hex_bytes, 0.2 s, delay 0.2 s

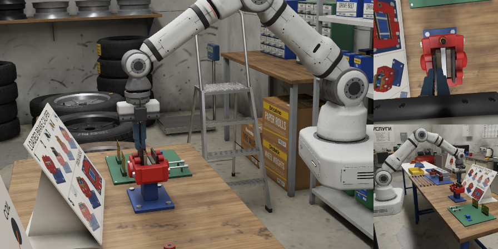R -140 428 1376, 0 100 -1, 97 0 25, 4. Base. Camera 589, -1 26 96, 100 3 0

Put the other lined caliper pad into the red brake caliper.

7FB80485F800800800FEE800800800
